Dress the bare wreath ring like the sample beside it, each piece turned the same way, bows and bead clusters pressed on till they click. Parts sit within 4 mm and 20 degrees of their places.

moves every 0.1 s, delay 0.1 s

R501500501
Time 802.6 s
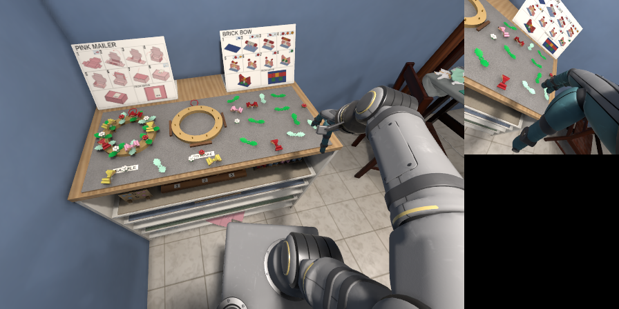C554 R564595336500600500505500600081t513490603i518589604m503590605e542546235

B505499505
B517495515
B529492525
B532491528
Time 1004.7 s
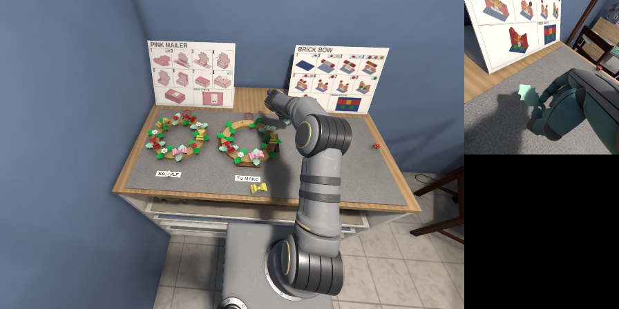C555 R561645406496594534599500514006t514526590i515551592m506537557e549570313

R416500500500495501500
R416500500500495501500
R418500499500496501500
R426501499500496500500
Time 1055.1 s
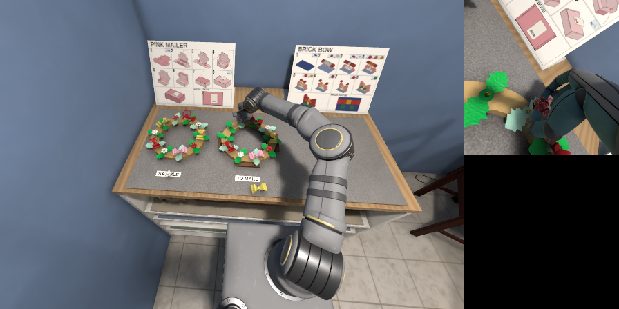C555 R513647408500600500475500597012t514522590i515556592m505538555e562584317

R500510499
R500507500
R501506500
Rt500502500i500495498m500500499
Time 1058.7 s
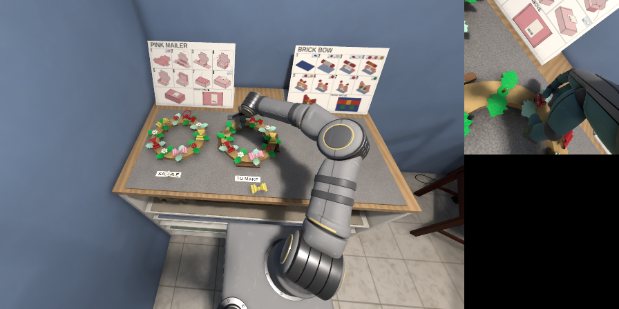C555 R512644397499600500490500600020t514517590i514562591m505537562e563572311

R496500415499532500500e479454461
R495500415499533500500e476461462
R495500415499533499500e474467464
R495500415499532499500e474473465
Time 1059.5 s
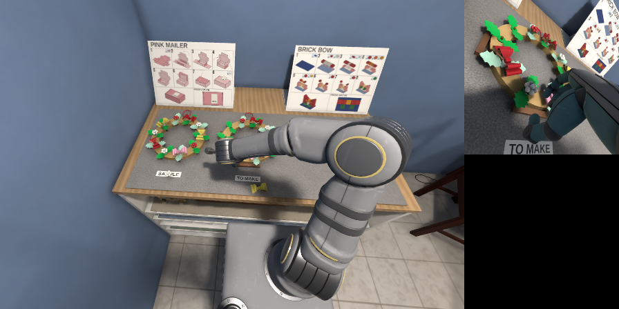C554 R509644345499600501555500583020t514517590i514562591m505537562e549548288

R499501478
hold
hold
hold
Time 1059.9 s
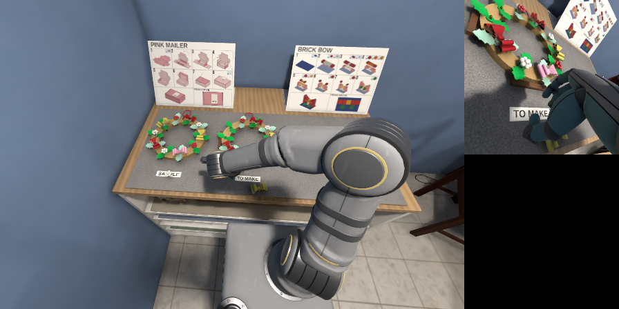C555 R509644334500600500566499575020t514517590i514562591m505537562e546547285

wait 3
R500500501
hold
hold
R500500500
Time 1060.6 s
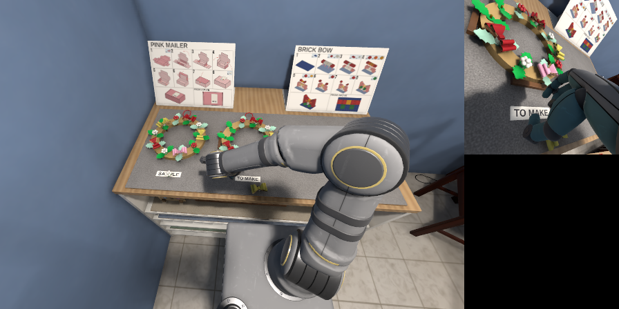C555 R508644334500600500566500575020t514517590i514562591m505537562e546547285

hold
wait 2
B500503500
B500511500
R500500501 B500523500
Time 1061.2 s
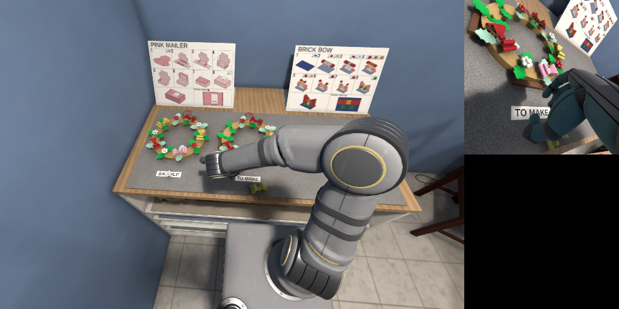C555 R508644334500600500566500575020t514517590i514562591m505537562e546547285

B500536500
B500548500
B501556500
B501562499
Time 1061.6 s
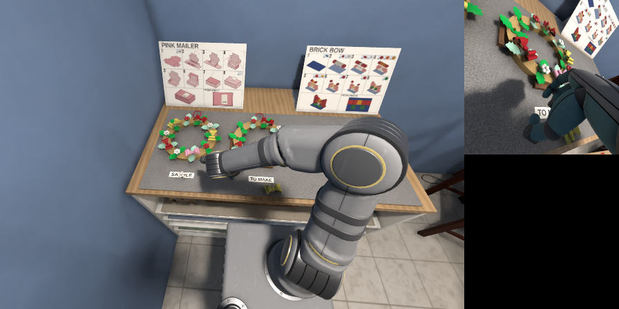C555 R508644334500600500566500575020t514517590i514562591m505537562e549547285

B501566499
B500568500
B500567500
B500563500
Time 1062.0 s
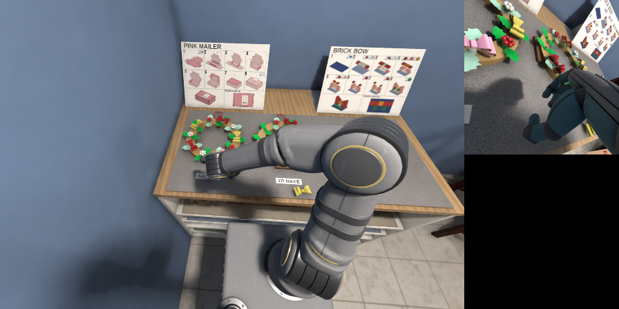C555 R508644334500600500566500575020t514517590i514562591m505537562e550547285

B501557500
B501548500
B500537499
B500525500
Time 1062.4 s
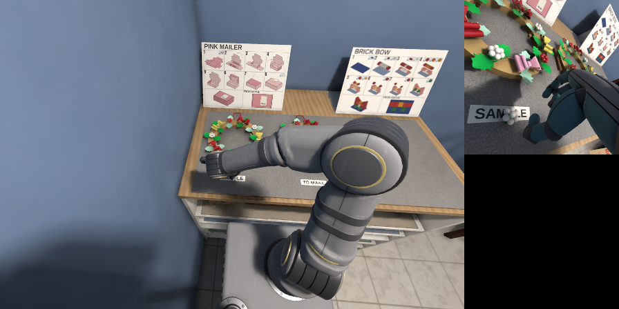C555 R509644334501600500566500575020t514517590i514562591m505537562e549547285

B500513500
hold
hold
hold
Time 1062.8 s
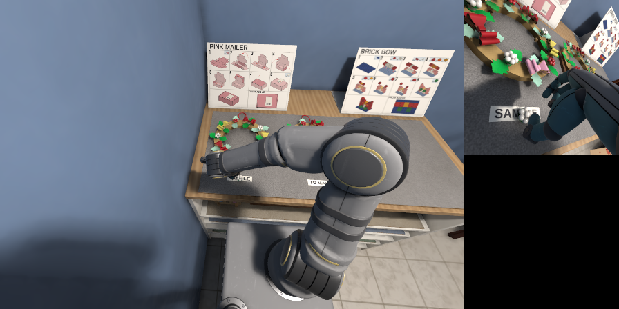C555 R509644334500600500566500575020t514517590i514562591m505537562e546547285

hold
hold
hold
R502507500
R503514499
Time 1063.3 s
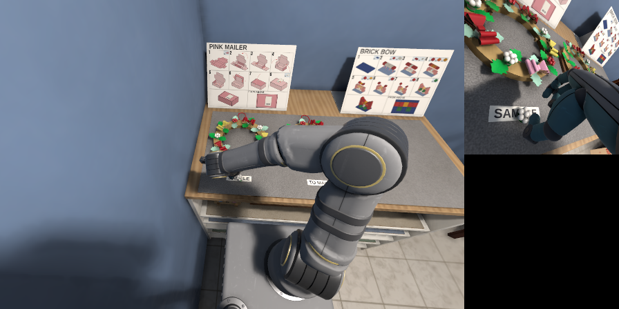C555 R508644334500600500566500575020t514517590i514562591m505537562e546547286

R504520499
R504522499500499500500
R503522499
R502520499
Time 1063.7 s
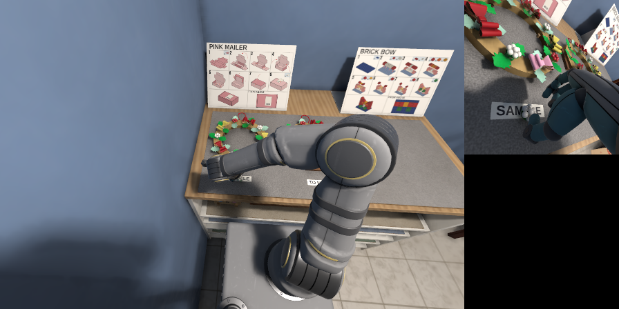C555 R509650334500600500566500575020t514517590i514562591m505537562e546549290

R501517500
R501514500t500503500i500498500
Rt500505500i500495500
hold
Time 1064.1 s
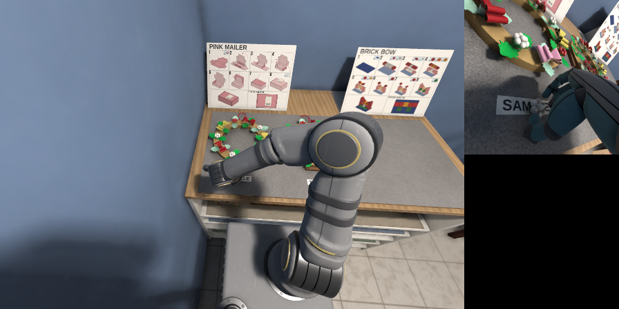C555 R509655334500600500566500575019t514517590i514561591m505537562e545552295

R501501500i500495500
Rt500502500i500495500
Rt500499500i500499500m500500499
R501498501i500499499m500500497
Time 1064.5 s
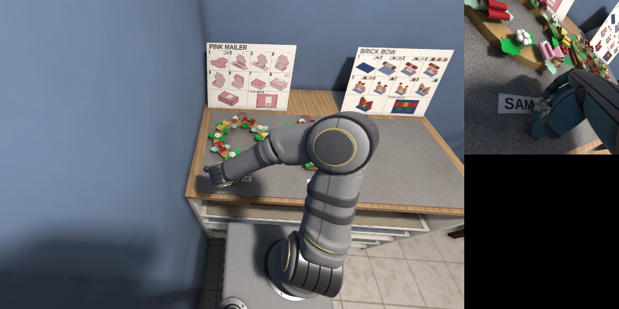C555 R509657334500600500566500575013t514521590i514557592m505537562e545553296

R502488502500502501500t500502499i500497499
R506476505500504501500t500503499m500500497e506488480
R520465516500510500500m500500497e510485472
R535461528500517500500t500503499i500497499e512487474
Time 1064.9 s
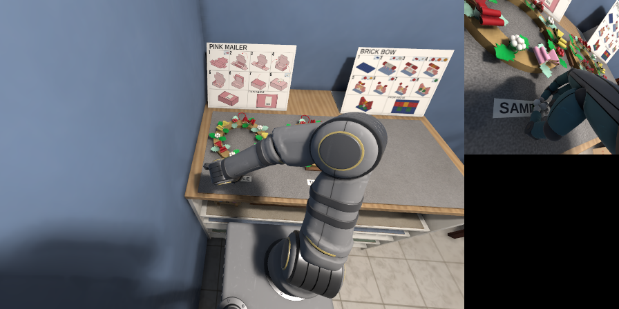C555 R510654334500600500567500574013t514521590i514556591m505537559e546551293

R550469540500524500500m500500498e515495487
R559479548500527500500i500496499m500500498e518504504
R564490552500529500500e521513519
R566496553500530500500i501495498
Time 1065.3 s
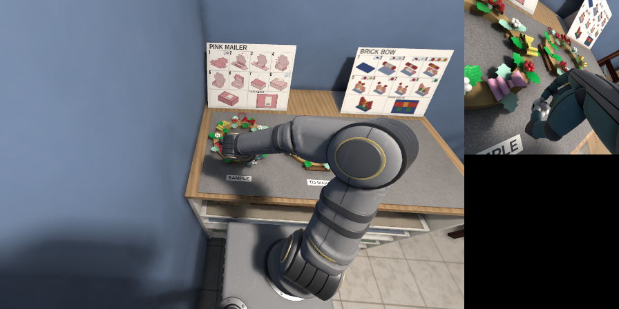C554 R525643347500600500583500555012t514522590i514556592m505537556e550548288

R567499553500530499500t500503499m500500499
R567500553500530499500
R567501553500530499500m500500499
R565502551500530499500e517536535
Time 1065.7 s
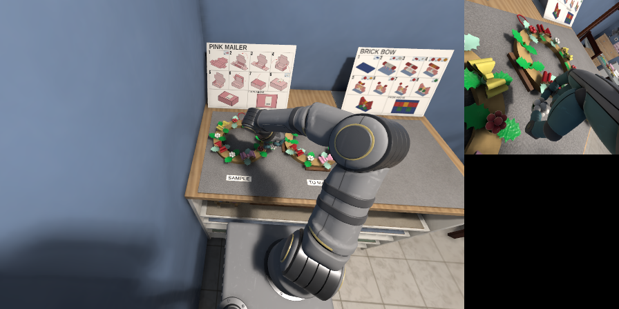C555 R545642364499600500597501525012t514522590i515556591m505537555e557555296

R557505545500526499500
R547508536501521499500
R530507523501514499500
hold
